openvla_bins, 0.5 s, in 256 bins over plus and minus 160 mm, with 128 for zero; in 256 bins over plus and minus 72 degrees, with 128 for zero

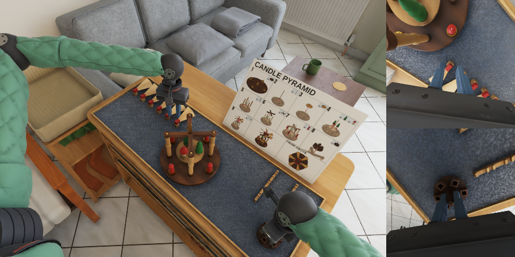R 242 320 722, -1 61 79, 82 -45 36, 14. L -75 -59 922, -1 69 73, -96 -21 19, 24. Camera 1566, 2 -61 -79

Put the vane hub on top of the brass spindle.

109 85 109 128 129 130 0 132 133 165 130 152 162 56
